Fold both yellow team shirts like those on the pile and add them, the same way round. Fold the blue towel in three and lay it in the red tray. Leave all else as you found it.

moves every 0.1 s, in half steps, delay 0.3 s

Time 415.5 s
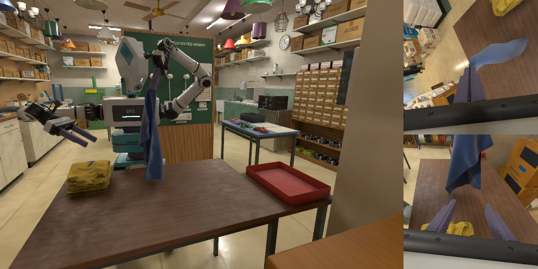C514 R377562471585552500500500400068e266537523 L448504483486581443501557582003e509489559

hold
hold
hold
hold
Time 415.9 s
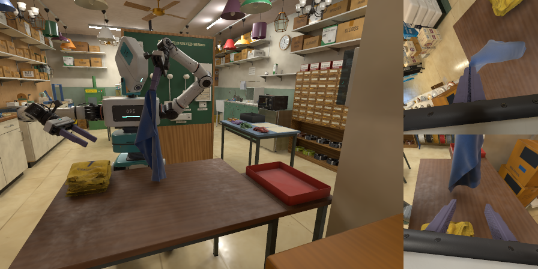C514 R377562471585552500500500400068e266537523 L448505483486581443501557582003e509489559

hold
hold
hold
hold
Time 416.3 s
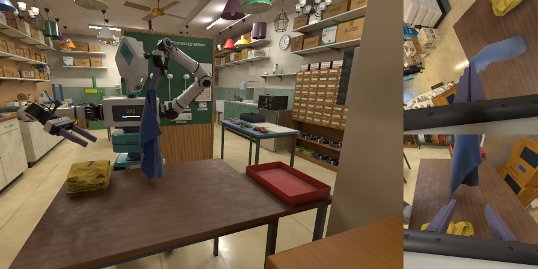C514 R377562471585552500500500400068e266537523 L448505483486581443501557582003e509489559

hold
hold
hold
hold
